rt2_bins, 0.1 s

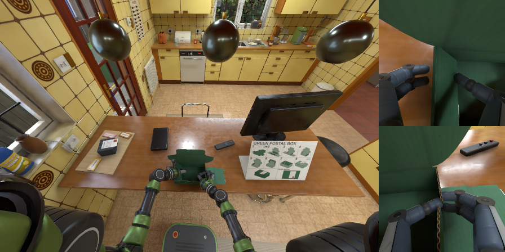R 489 -86 35, 87 1 -50, 2 -100 0, 0, tips 0 -7 129, 12 7 130, -12 8 130. L 499 116 31, 58 -8 -81, -3 -100 8, 40, tips 0 28 128, 12 -29 130, -12 -29 129. Base. Camera 110 5 927, 68 4 -74, 6 -100 0

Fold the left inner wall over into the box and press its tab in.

0 128 128 128 128 128 128 255 128 128 128 128 128 128 128 128 128 128 129 125 132 128 130 181 128 128 128 128 128 128 128 129 128 128 128 128
